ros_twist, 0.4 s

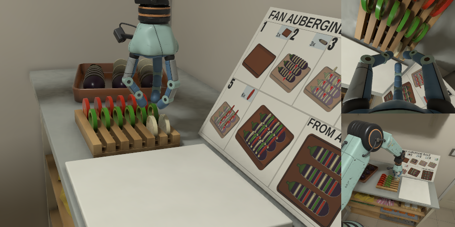R 510 -200 92, 0 0 -100, 100 1 0, 26, tips 0 -21 147, 18 11 147, -18 10 147. Base. Camera 246 -970 346, 34 88 -33, 93 -36 2

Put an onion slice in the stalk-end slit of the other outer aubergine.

twist: {linear: {x: -0.001, y: -0.006, z: -0.009}, angular: {x: 0.00, y: -0.01, z: -0.02}}
gripper: {position: 0.025}
thumb: {thumb_x: 0.000, thumb_y: 0.000, thumb_z: 0.000}
index: {index_x: 0.000, index_y: 0.000, index_z: 0.000}
middle: {middle_x: 0.000, middle_y: 0.000, middle_z: 0.000}
cmd_vel: {linear: {x: 0.000, y: 0.000}, angular: {z: 0.000}}
